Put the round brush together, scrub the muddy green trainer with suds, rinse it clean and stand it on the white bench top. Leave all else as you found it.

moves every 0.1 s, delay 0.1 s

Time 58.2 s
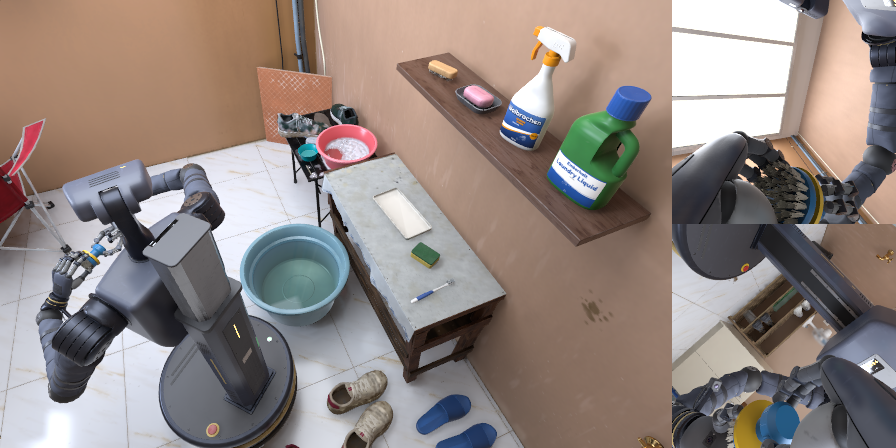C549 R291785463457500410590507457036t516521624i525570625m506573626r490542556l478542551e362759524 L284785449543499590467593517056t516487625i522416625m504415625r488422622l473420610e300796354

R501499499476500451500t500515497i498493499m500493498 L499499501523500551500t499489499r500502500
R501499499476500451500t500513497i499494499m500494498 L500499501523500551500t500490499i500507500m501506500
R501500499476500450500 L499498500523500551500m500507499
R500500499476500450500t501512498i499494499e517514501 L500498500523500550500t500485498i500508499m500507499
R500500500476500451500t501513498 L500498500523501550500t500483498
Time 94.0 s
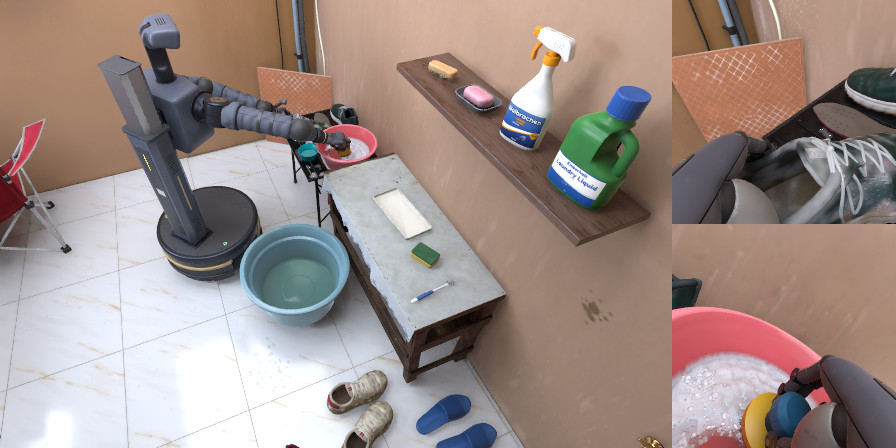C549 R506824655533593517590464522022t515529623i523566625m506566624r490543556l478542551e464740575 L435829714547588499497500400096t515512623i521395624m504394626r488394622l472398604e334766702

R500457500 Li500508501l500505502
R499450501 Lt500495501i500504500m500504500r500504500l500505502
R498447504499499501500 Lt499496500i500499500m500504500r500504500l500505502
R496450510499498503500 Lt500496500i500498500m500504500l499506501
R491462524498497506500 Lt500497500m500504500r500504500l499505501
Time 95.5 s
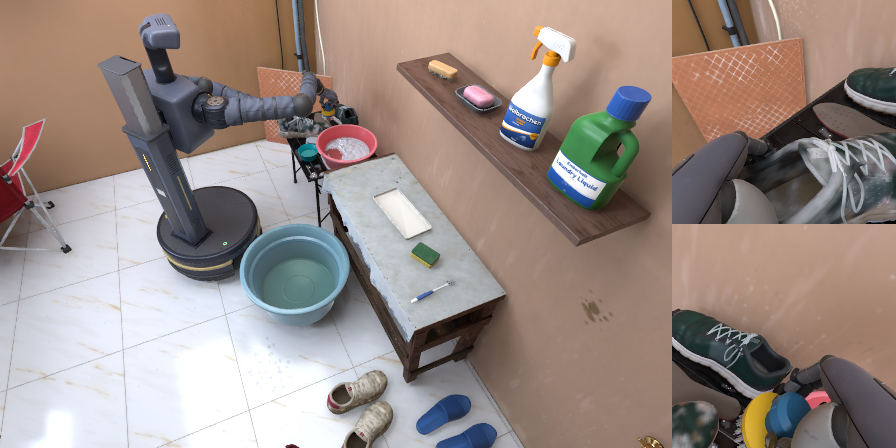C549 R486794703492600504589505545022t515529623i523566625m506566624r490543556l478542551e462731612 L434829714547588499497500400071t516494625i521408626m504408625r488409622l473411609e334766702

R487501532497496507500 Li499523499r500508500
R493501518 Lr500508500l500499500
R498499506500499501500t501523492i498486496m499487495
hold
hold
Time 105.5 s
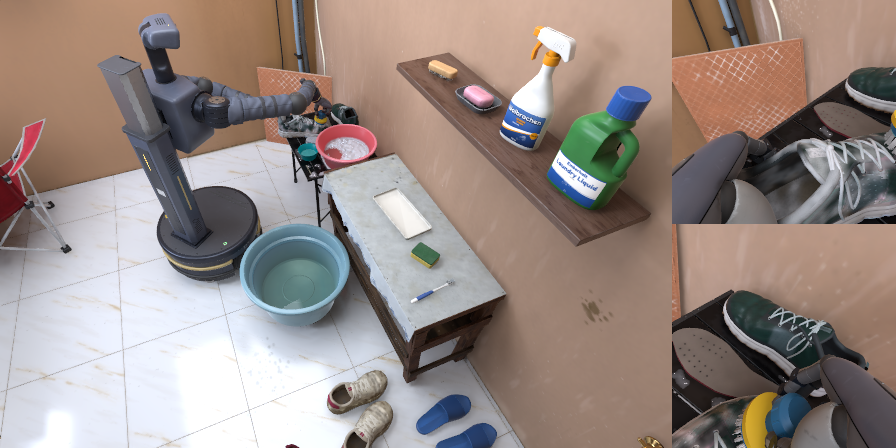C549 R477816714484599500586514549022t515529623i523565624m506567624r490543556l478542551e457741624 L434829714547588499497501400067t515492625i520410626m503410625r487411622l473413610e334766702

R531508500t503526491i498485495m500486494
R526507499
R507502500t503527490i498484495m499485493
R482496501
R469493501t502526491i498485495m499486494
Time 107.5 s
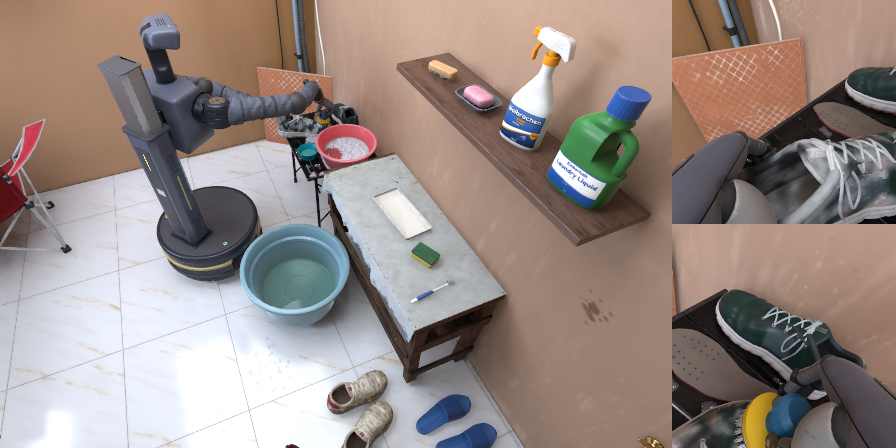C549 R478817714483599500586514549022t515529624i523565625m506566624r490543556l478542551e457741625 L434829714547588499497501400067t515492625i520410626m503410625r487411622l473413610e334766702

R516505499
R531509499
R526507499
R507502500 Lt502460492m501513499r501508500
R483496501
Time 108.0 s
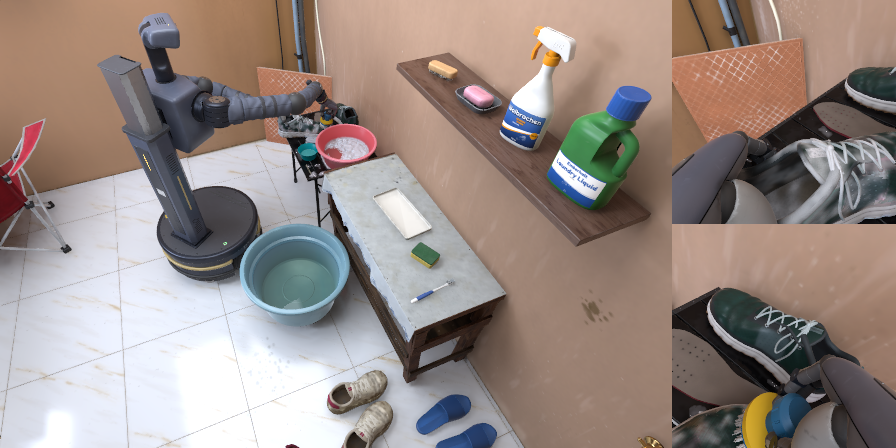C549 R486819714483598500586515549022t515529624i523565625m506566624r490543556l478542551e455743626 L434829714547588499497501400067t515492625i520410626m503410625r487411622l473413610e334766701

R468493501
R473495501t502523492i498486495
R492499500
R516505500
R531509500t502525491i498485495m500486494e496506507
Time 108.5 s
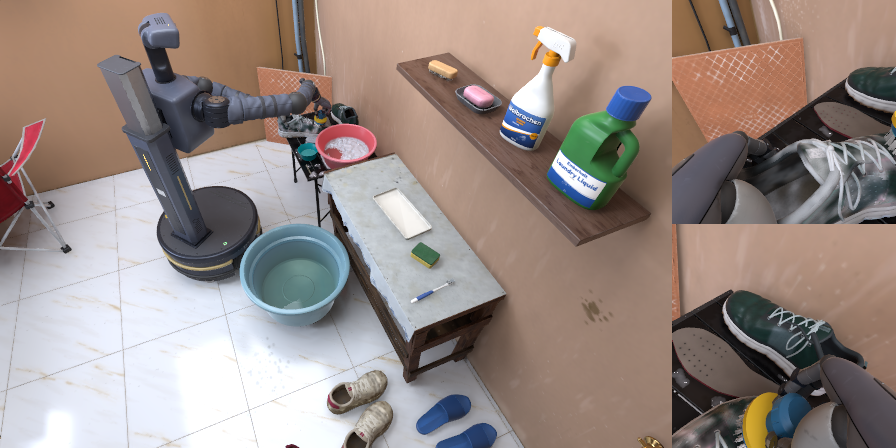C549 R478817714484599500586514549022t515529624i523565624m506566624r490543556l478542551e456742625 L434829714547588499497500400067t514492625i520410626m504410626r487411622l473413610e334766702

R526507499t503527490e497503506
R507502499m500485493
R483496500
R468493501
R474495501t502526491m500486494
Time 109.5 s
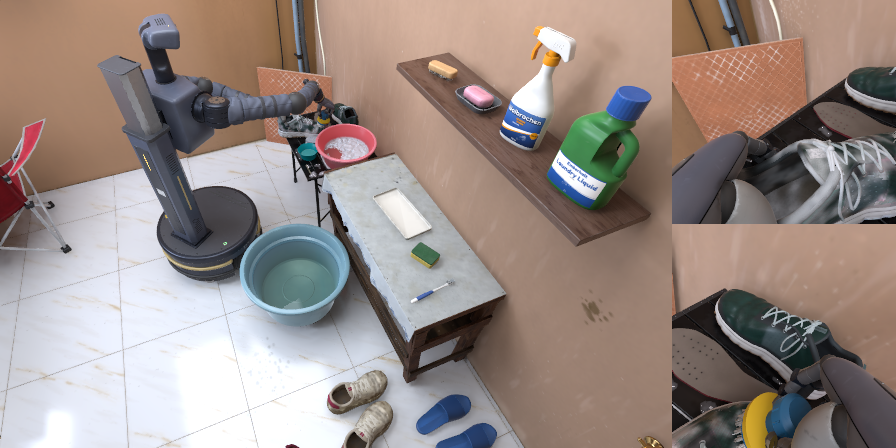C549 R485819714483599500586515549022t515529624i523565624m506566624r490543556l478542551e456743626 L434829714547588499497500400067t514492625i520410626m504410626r488411622l473413610e334766702

R483496501
R468493501e504490495
R474495501t502523492
R492499500t502522493i498487496m500488495
R515505499t502521493
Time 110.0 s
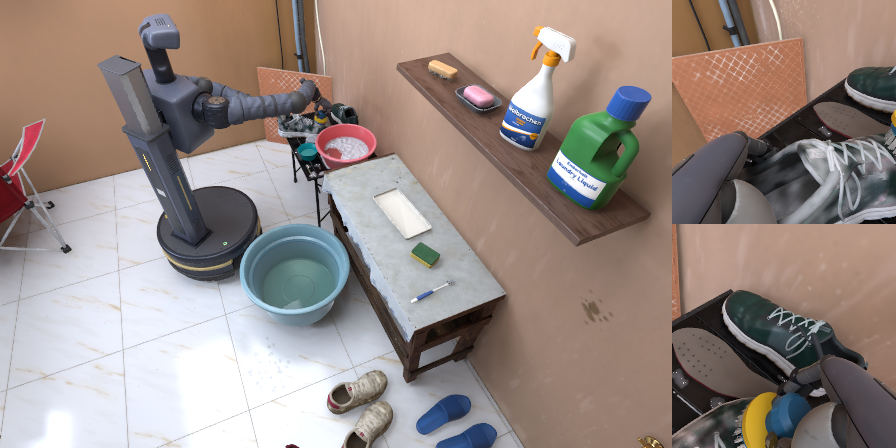C549 R478816714484599501586514549022t515529624i524565625m506567624r490543556l478542551e457740625 L434829714547588499497500400067t514492625i520410626m504410626r488411622l473413610e334766702

R531509499 Lt504460492r500508500
R526507499i497488496
R507502500
R482496501
R468493501
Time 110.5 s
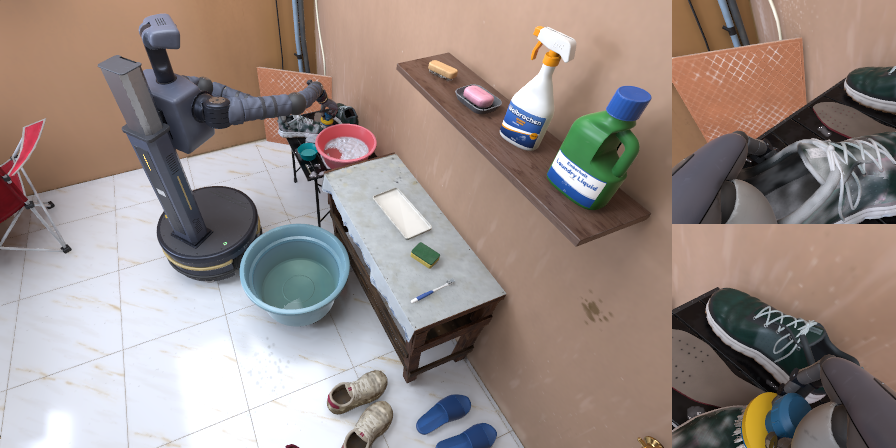C549 R485819714483599500586515549022t515529624i523565625m507567624r490543556l478542551e456742626 L434829714547588499497501400067t515492625i520410626m504410626r487411622l473413610e334766702

R474495501t502523492i498486495m499487494
R492499500
R515505499e498500503
R531509499t503526491i498485495m500485494
R526507499t503527490
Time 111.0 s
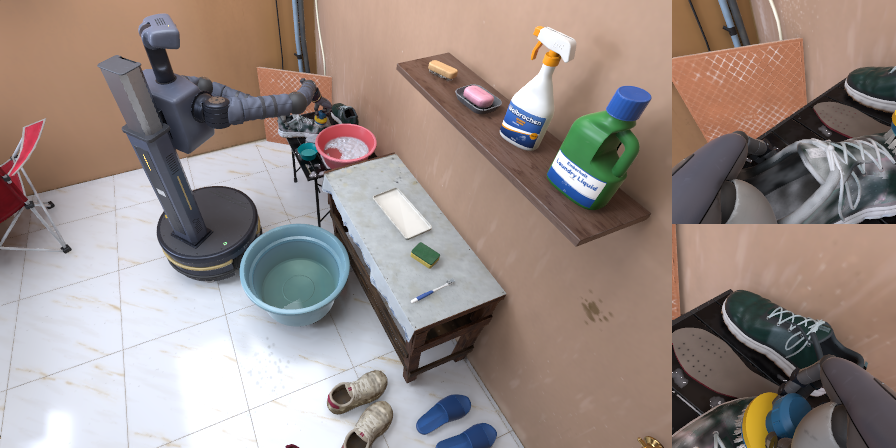C549 R482818714483599500586514549022t515529624i523565624m506566624r490543556l478542551e456742626 L434829714547588499497501400067t515492625i520410626m504410626r487412622l473413610e334766702

R506502500i498484495
R482496501i498485495m500485493
R468493501t503525491i498486495m500486494
R474495501
R493499500
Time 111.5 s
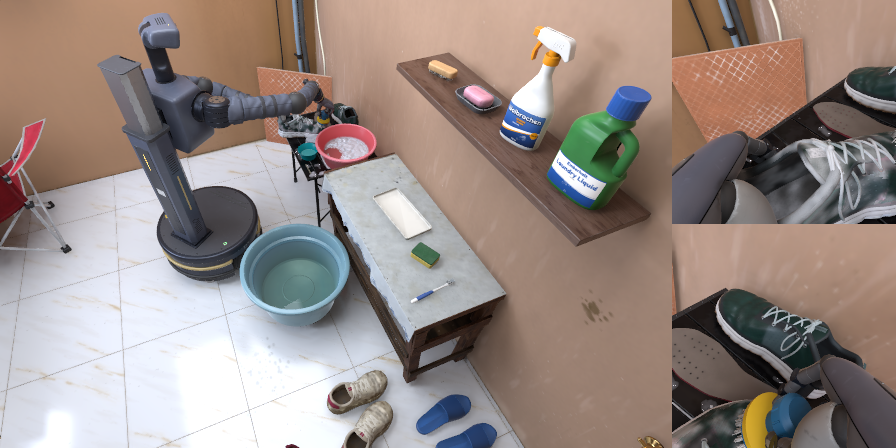C549 R478817714483599501586514549022t515529624i523565624m506567624r490543556l478542551e457741625 L434829714547588499497501400067t515492625i520410626m504410626r487412622l473413610e334766702

R516505500
R531509500
R526507499
R506502500
R482496500e503493496
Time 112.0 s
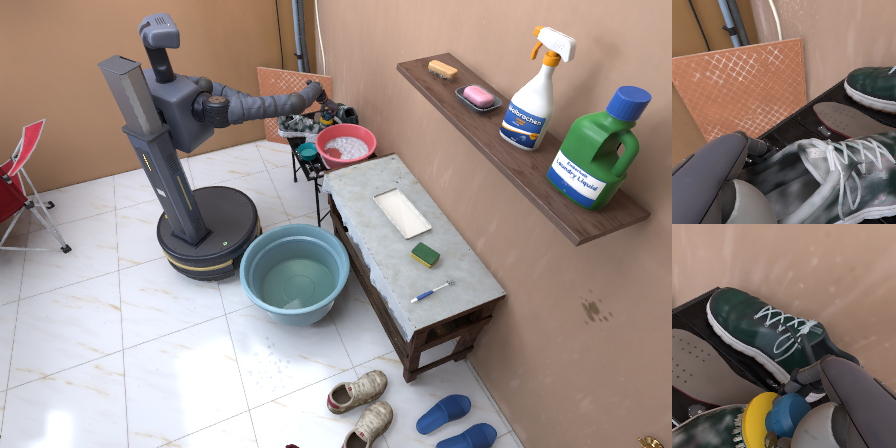C549 R486819714483598500586515549022t516529624i523565624m506566624r490543556l478542551e455743626 L434829714547588499497501400067t515492625i520410626m504410626r487412622l473413610e334766701

R467493501e505490495
R474494501e503493497
R493499500e501498499
R516505500e498503503
R531509499e496508507
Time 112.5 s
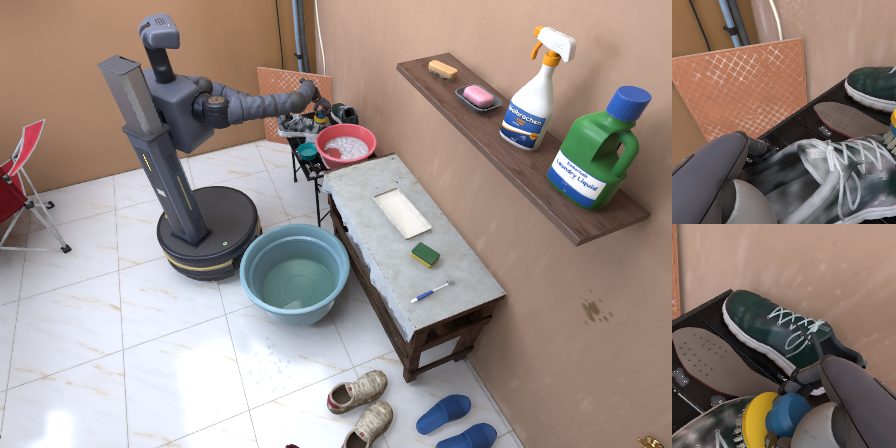C549 R478817714483599501586514549022t516529624i523565624m506567624r490543556l478542551e456741625 L434829714547588499497501400067t515492625i520410626m504410626r487412622l473413610e334766702

R526507499
R507502500
R483496501t501526491
R469493501
R482496501
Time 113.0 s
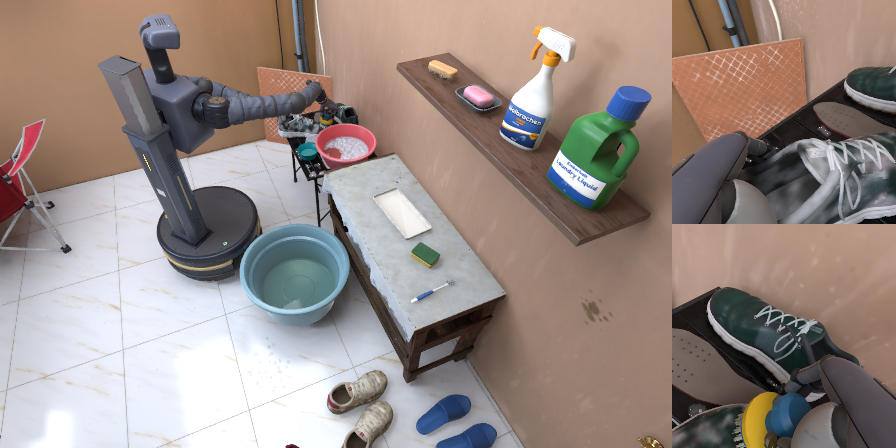C549 R482818714483599500586515549022t516529624i523565624m506567624r490543556l478542551e456741625 L434829714547588499497501400067t515492625i520410626m504411626r487412622l473413610e334766702

R505502499
R511504499
Rt501525492i499486496
R501501500
hold
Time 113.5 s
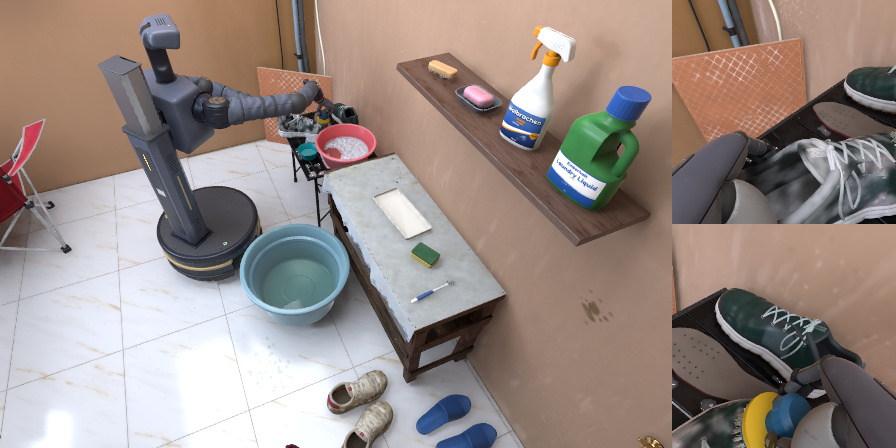C549 R481818714483599500586515549022t515529624i524565624m507567624r490543556l478542551e456741625 L434829714547588499497501400067t515492625i520410626m504411626r487412622l473413610e334766702

R500499500500500499500t501524492 L499499500
R499490500500500496500t500520494i498489497m499488495 L497492500i501520500m499512499r501507500e495501503
R499477500499500493500 L492484501e489503507
R498463501499500490500t501520494 L481478500
R497457501498500488500 L469475500
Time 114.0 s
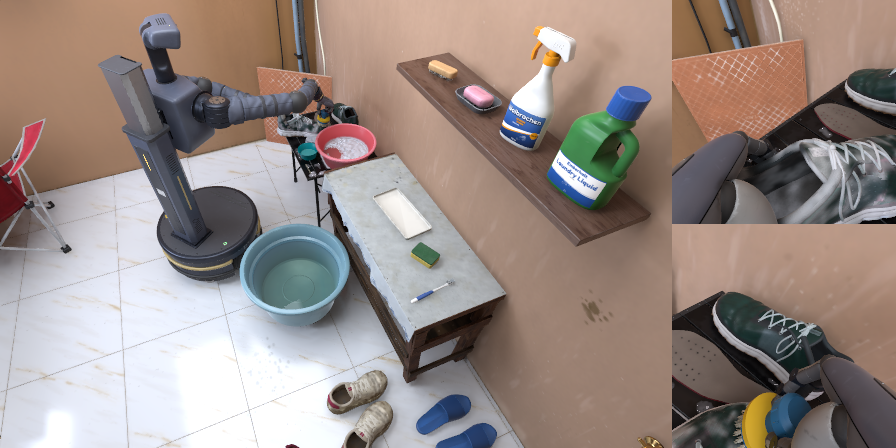C549 R482812714489599500587509549022t514529624i524565625m506567624r490543556l478542551e457737624 L432825714546589499497500400067t516492625i520410627m504410626r487412622l473413610e329767705

R498461501498500489500e501477501 L458475501
R499470500499500491500 L450480502
R499483500 L446482503
R499494499 L446483503e451495522
L448480505e451490520
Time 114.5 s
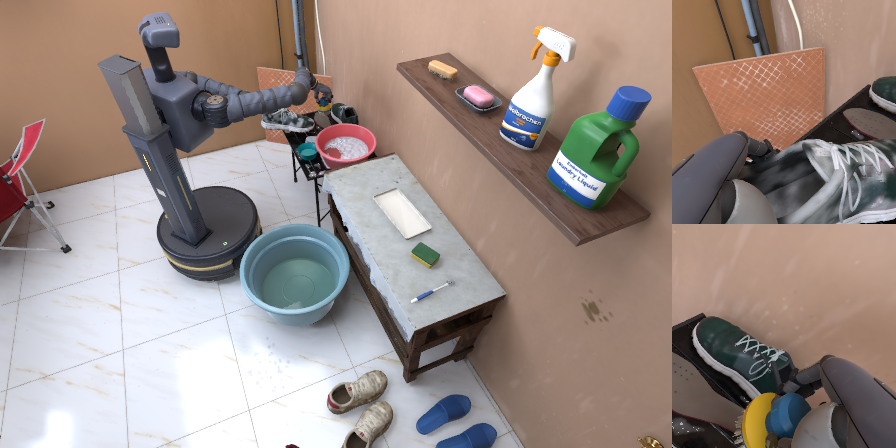C549 R481797714504600498587497549022t514529624i524565625m506567624r490543556l478542551e458730624 L408814715546589499497500400067t516492625i520410627m504410626r487412622l473413610e306764718

R498501500 L448479507e450486517
R489506500t503520494 L449476510500501500500t501460492e448483513
R477513500 L450476512500502500500e446483509
R467520500 L451475515500502499500e444479506
R463526500 L452474515500502499500e443477502
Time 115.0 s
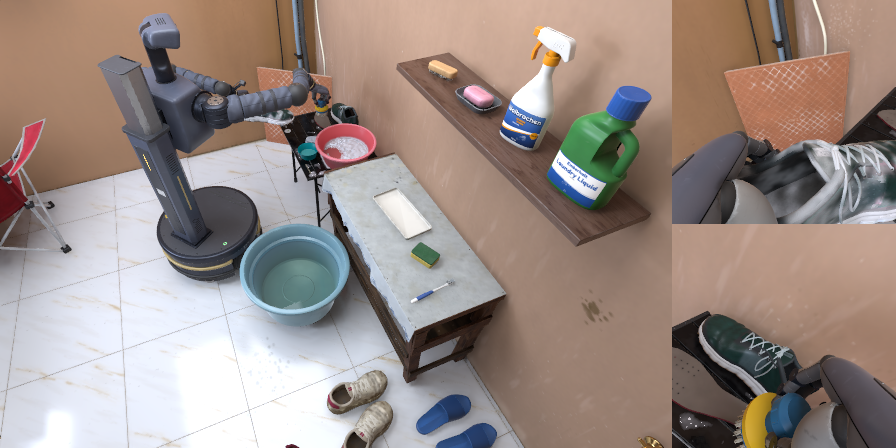C549 R475801714504600498587497549022t515529624i524565625m506566624r490543556l478542551e457732625 L381803720546589499496501400067t516492625i520410627m504410626r487412622l473413610e279755724

R469535500 L452474515500502499500e442475497
R480542499t502521493i497488496 L452474515499502499500
R490547499e492522510 L452474516499502500500
R497546500e491522510 L454475515500502500500
R500536500t502523492i498487496m500487494e492518508 L460478513
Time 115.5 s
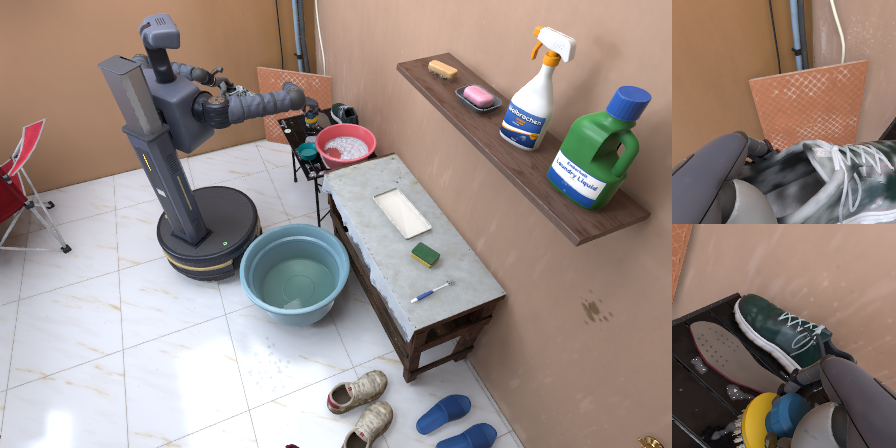C549 R464822714504600497587498549022t515529624i523565625m506566624r490543556l478542551e453742630 L355790728546589496492500400067t516492625i520410627m504410626r487411622l473413610e249742718

R500524500t502524492 L468483509500501499500
R500514500t502525491 L482489505
R500509499 Lt500460492
hold
R501501500t502523492
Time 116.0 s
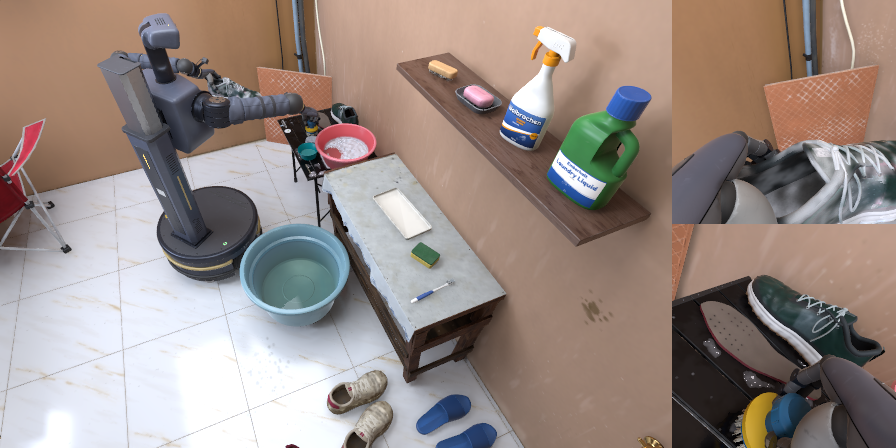C549 R464832714504600498587498549022t515529624i523565625m506566624r490543556l478542551e451747632 L344784732546588496491500400067t515492625i520410627m503410626r487411622l473413610e239738713

R500499500
hold
Rt502522493i499488496m500488495
hold
Rt501511497i499494498m500494497
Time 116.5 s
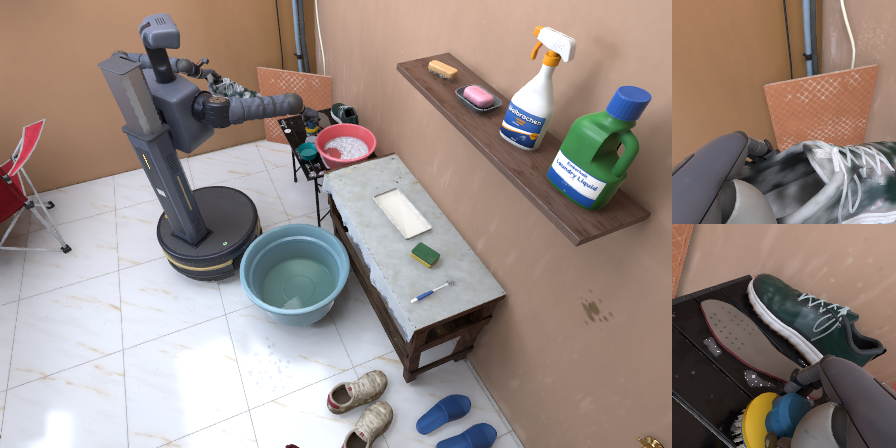C549 R464832714504600498587498549022t515529624i524565625m507566624r490543556l478542551e451747632 L344784732546589496491500400067t514492625i520410627m503410626r487411622l473413610e239738713

Rt500500499i499500500m499500500
Rt500498500i499502500m500501500
Rt500497500i499503500m500502500
Rt500497500i500504500m500504500
Rt500491500i500508500m500509500r500499502l500499501
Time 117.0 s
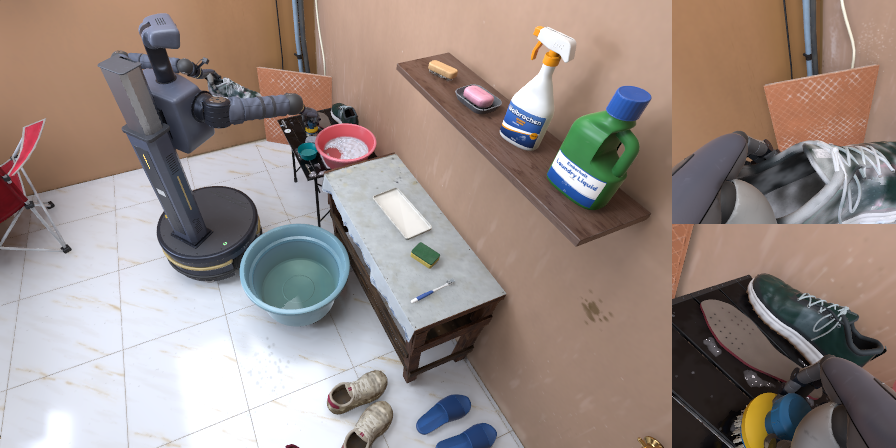C549 R464832714504600498587497549027t515526624i523568625m506569624r490543556l478542551e451747632 L344784732546589496491500400067t514492625i520410627m503410626r487411622l473413610e239738713

R500500500t500481500i501516501m500516501r500500504l501498505
Rt500478500i500518501m500518501r500497505l500499503
Rt500485500i500514500r500498507l501498506
Rt500494500m500506500
Rr500500504
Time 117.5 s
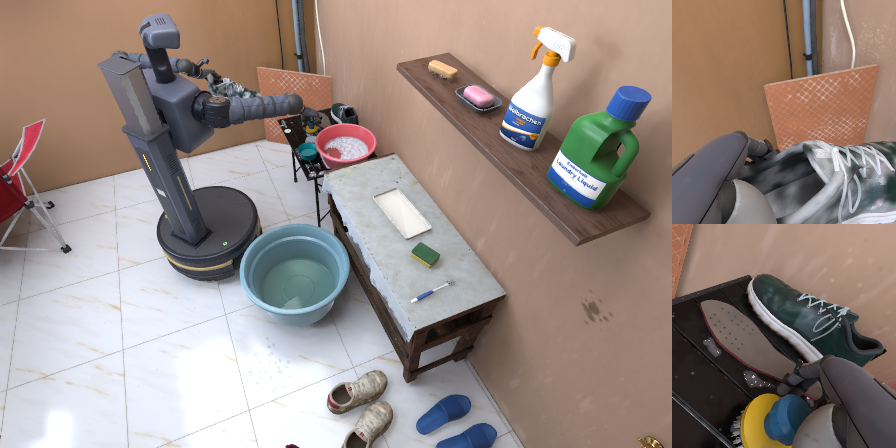C549 R464832714504600498587497549069t515504624i523588626m506589625r490540563l478540556e451747632 L344784732546589496491500400067t514492625i520410627m503410626r487411622l473413610e239738713

Rr500500502l500500502
R500494499
R500483499r500500501 Lt503460492r501509500
R500470500
R500461500e508478494
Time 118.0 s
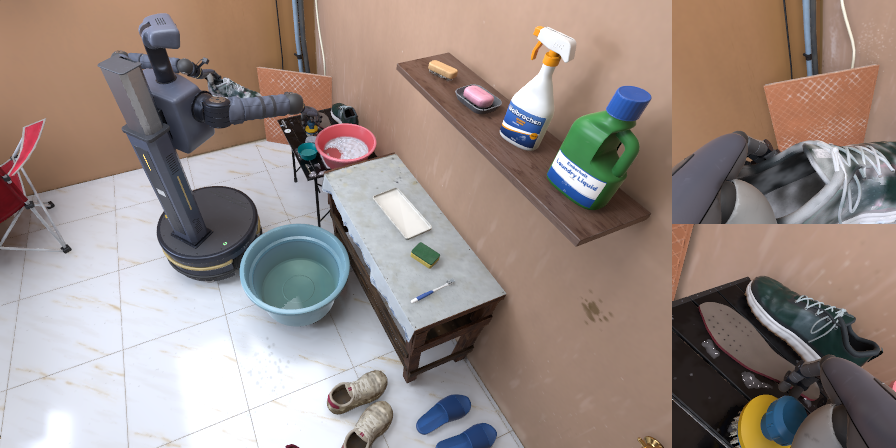C549 R464828714504600498587497549070t515504624i523589625m506589625r490540566l478539559e453744630 L344784732546589496491500400067t515492625i520410627m503410626r488411622l473413610e239738713

R501454497e509473493
R500451494
R500449491501500500500
R500448488502499499500
R500452484506497499500e513477469 L504499499
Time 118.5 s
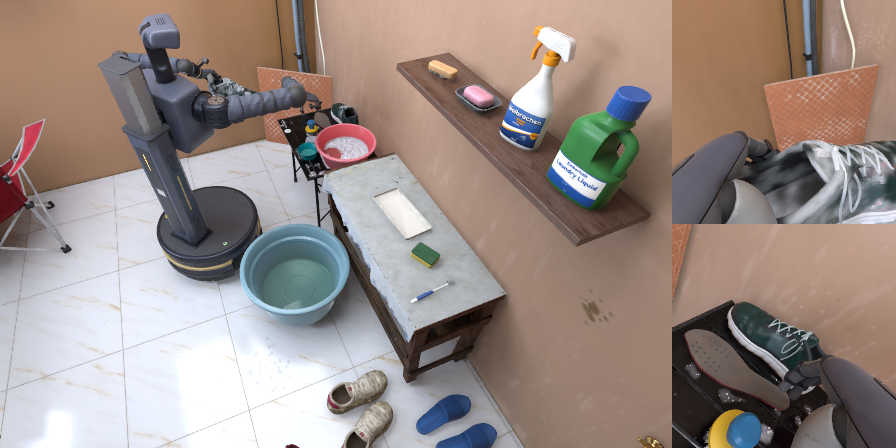C549 R464803711505600499587496549070t515504624i523589625m506589625r490540566l478539559e459731622 L344784732546589496491500400067t515492625i520410627m503410626r488411622l473413610e239738713

R500460481512495498500 L511499498500501499500
R501470479516494498500 L520498497500502499500
R501479479517493497500 L527498497500502499500
R500485480516493497500 L530499496500502499500
R499488481516493498500 L530499497501502499500
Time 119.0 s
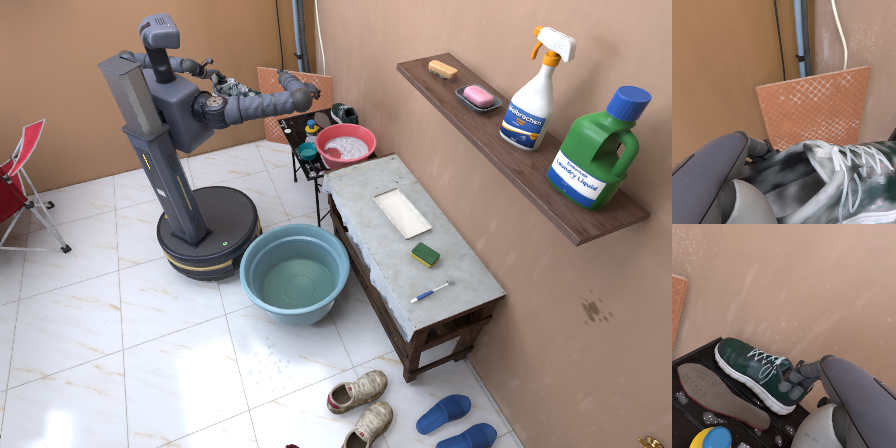C549 R464785702509597524581479555070t515504624i523589625m506589625r490540566l478539559e465727599 L354784731547588494489500401067t515492625i520410627m503410626r488411622l473413610e249741719

R500490482517493498500 L530499496501502499500e530502513
R501491481517493497500 L530498496500502499500e531502511
R500492481517493497500 L530498496500502500500e531502510
R500491482517494498500 L529499496500502500500
R500492484515494498500 L527499497500502499500
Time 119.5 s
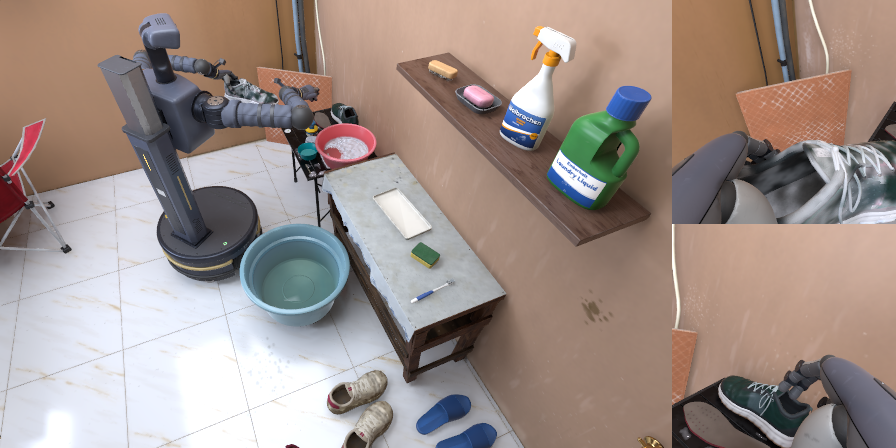C549 R464779694508584553572458555070t515504624i523589625m506589625r490540566l478539559e465732577 L370784729546589493485500401067t515492625i520410627m504410626r488411622l473413610e266743725

R500493486513495498500 L523498497
R500496491509496498500 L515498498500501499500
R500498496 L506499499t501460492i500520499m500513499r501507500
L501499500
hold
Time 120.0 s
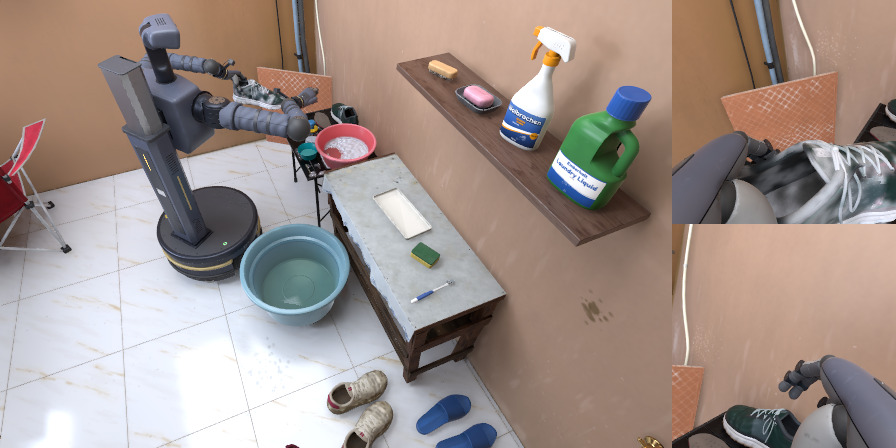C549 R464777689507574567567448552070t515504624i523589625m506589625r490540566l478539559e463733569 L378784728546588492483500401067t515492625i520410627m504410626r488411622l473413610e273744726

hold
B500500499
B500500494
B500500487
B500500479
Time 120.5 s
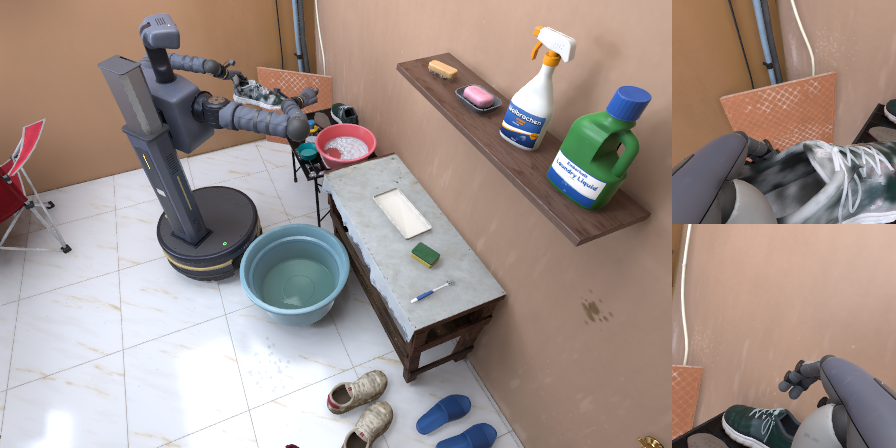C549 R465777687508574566568448551070t515504624i523589625m506589625r490540566l478539559e462734566 L380784727546588491481500402067t515492625i520410627m504410626r488411622l473413610e275744727

R501500499 B500500473
B500500467
R500500499 B500500461
B500500454
R500500498 L501498499 B500500448
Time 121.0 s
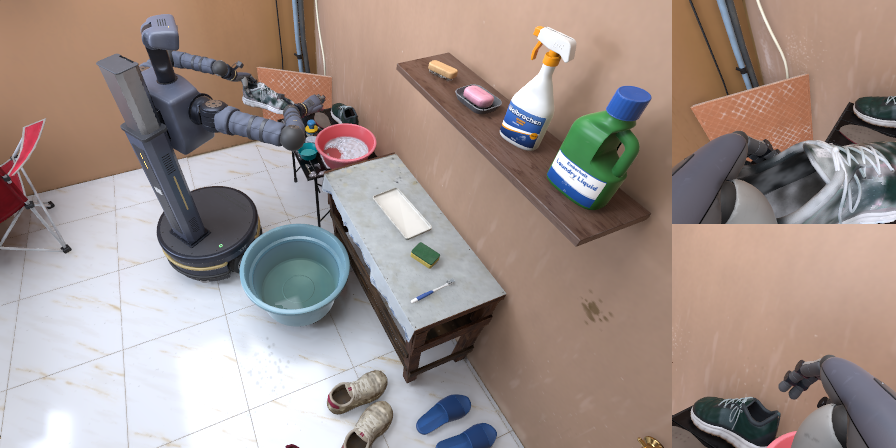C549 R475777668516574565574448542070t515504624i523589625m506589625r490540566l478539559e456734549 L396784719544588485469500405067t515492625i520410627m504410626r488411622l473413610e291744732

B500500443
B500500439
L500499500 B500500434
B500500429
R500499499 B500500425
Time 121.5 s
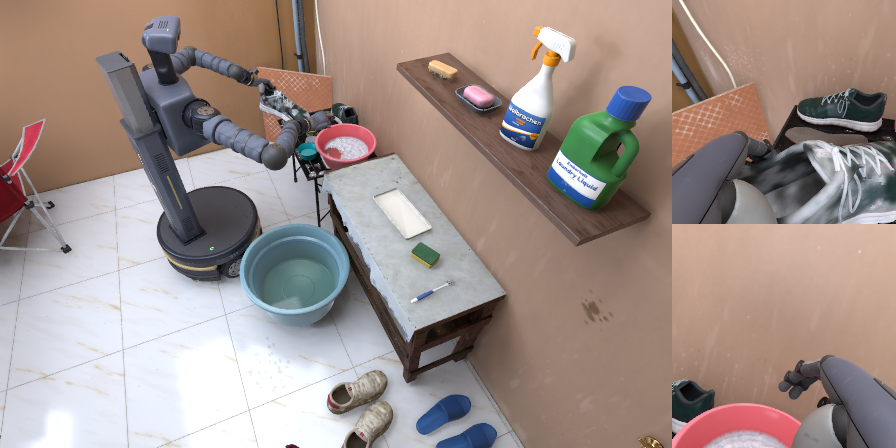C549 R486777631531574559582448523070t515504624i523589625m506589625r490540566l478539559e440733520 L421784699540588475448500415067t515492625i520410627m504410626r488411622l473413610e323744737

B500500423
B500500420
B500500417
B500500415
B500500414
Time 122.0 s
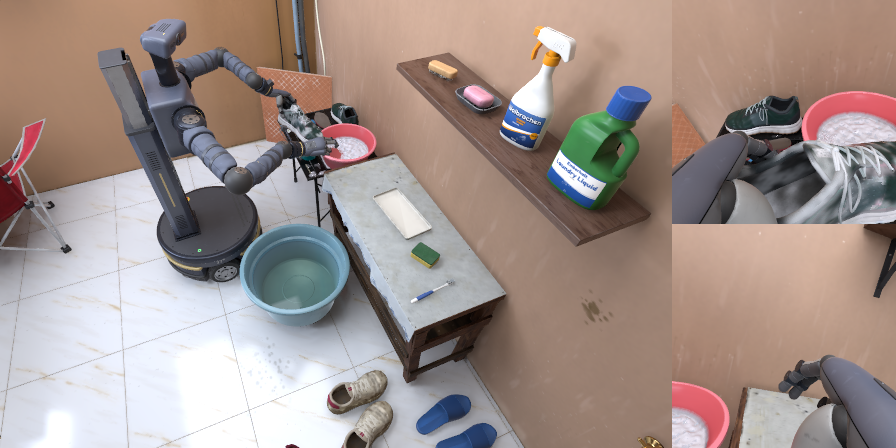C549 R488777582547574548585448498070t515504624i523589625m506589625r490540566l478539559e411733489 L446784666531588465425500434067t515492625i520410627m504410626r488411622l473413610e363744731

B500500413
B500500413
B500500414
B500500415
B500500416
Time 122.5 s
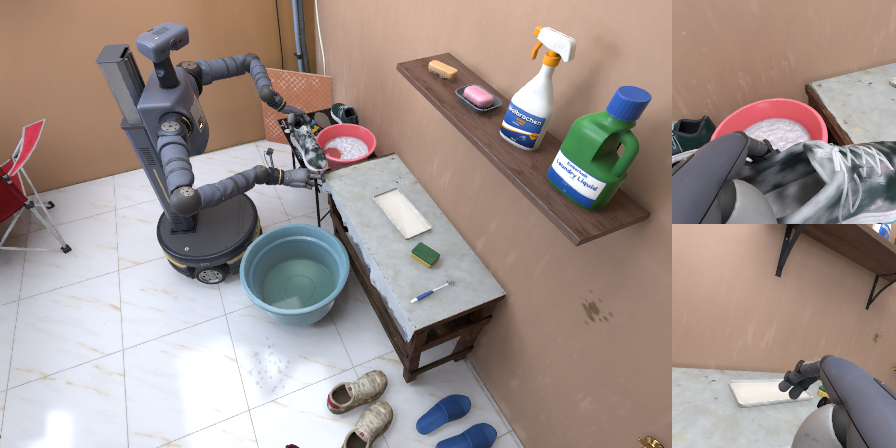C549 R473777532559574530580448471070t515504624i523589625m506589625r490540566l478539559e371733468 L460784625518588457408500461067t515492625i520410627m504410626r488411622l473413610e402744713

B500500418
B500500421
B500500424
Lr500508501 B500500427
B500500432
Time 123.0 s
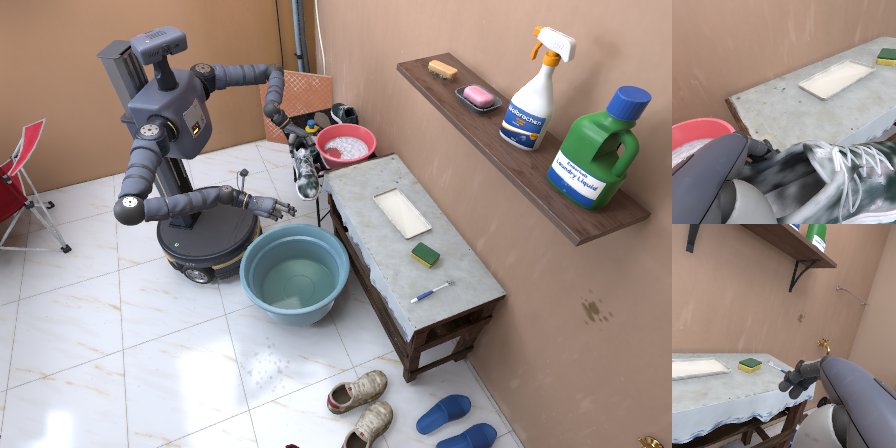C549 R447777492566574512569448449070t515504624i523589625m506589625r490540566l478539559e330733461 L460784586505588454401500489067t515492625i520410627m504410626r488411622l473413610e430744686

B500500437
B500500441
B500500446
R500500501 B500500452
B500500458
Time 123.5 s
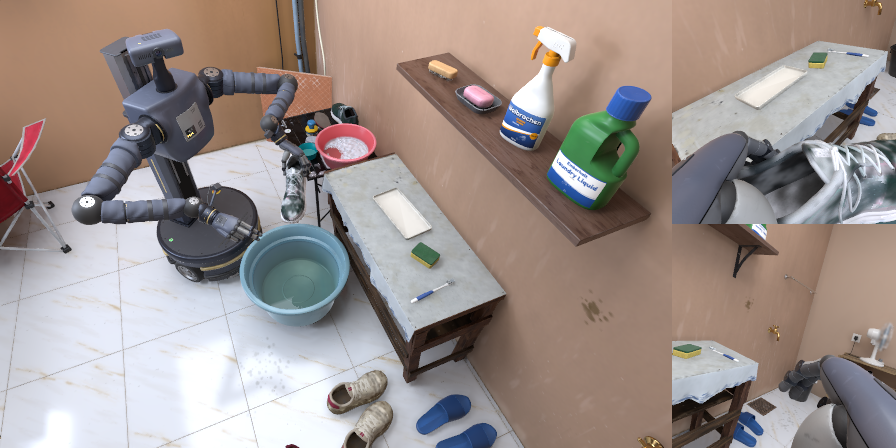C549 R421777469567574498556448436070t515504624i523589625m506589625r490540566l478539559e300733463 L454784557495588454401500511067t515492625i520410627m504410626r487411622l473413610e446744662

B500500464
R501499501 L500499501 B500500471
B500500478
B500500484
R501500501 L500499502 B500500491
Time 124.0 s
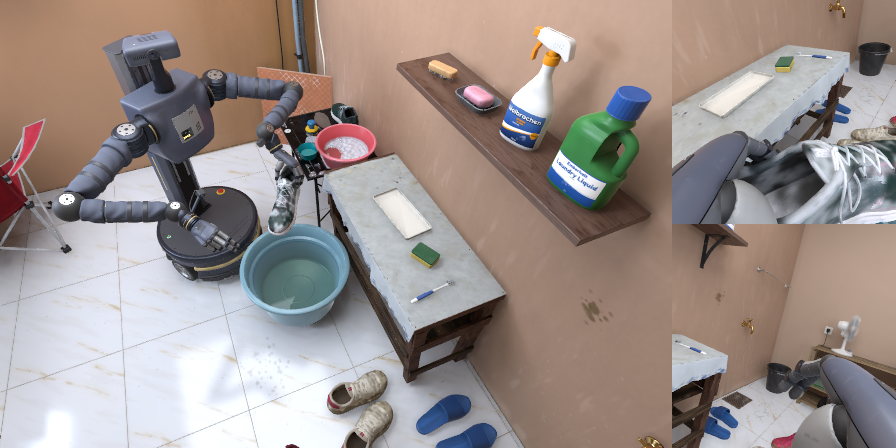C549 R407777461566574491549448431070t515504624i523589625m506589625r490540566l478539559e287733466 L449784545490588454402500521067t515492625i520410627m504410626r487411622l473413610e451744650

hold
hold
hold
L500498500
hold
hold
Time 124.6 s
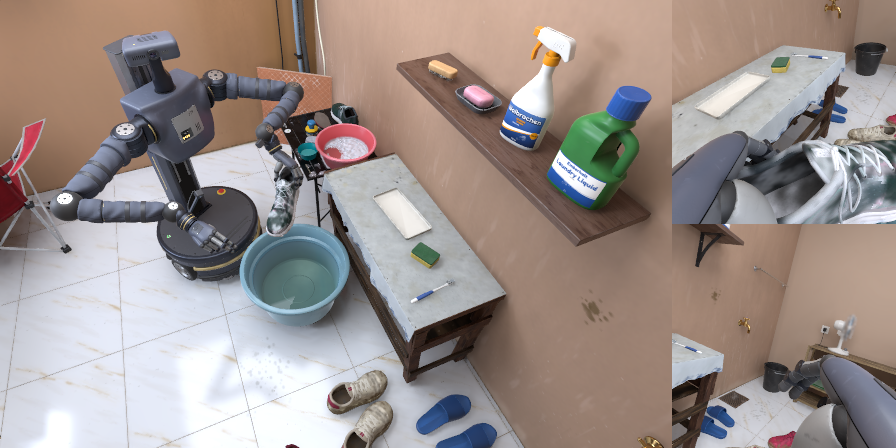C549 R407777460566574491549448430070t515504624i523589625m506589625r490540566l478539559e286734466 L448784544490588454402500521067t515492625i520410627m504410626r487411622l473413610e451744650

hold
R500501500 L500500500
R500504500e500505500 L500503500e500504500
R500510500e500511500 L500510501e500510500
R500516500e499517500 L500516501e500517501
R500521500e500522500 L500520500e500522500
